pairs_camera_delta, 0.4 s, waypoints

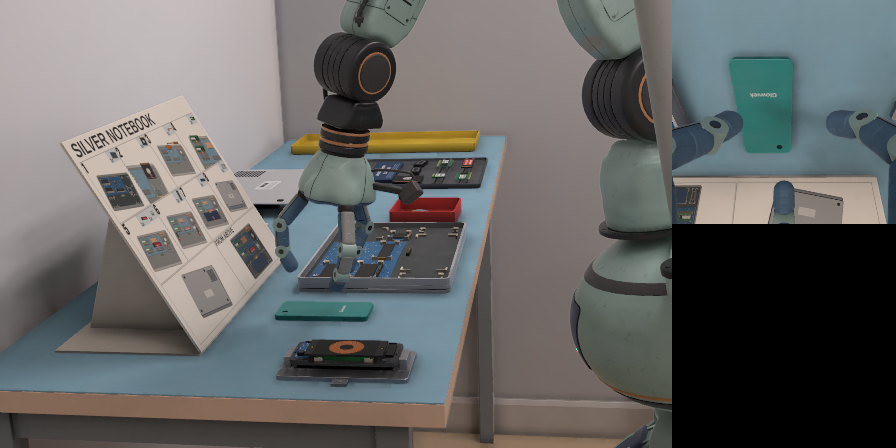R -13 55 1288, -14 95 28, -66 12 -74, 70, tips 0 -43 145, 37 22 146, -37 22 145. Base. Camera 435, -5 -97 -24

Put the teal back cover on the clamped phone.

position x=-1 y=-5 z=+20 rotation rx=+0.5 ry=+0.3 rz=+0.3 grip=+1 thumb thumb_x=+0 thumb_y=+0 thumb_z=+0 index index_x=+0 index_y=+0 index_z=+0 middle middle_x=+0 middle_y=+0 middle_z=+0
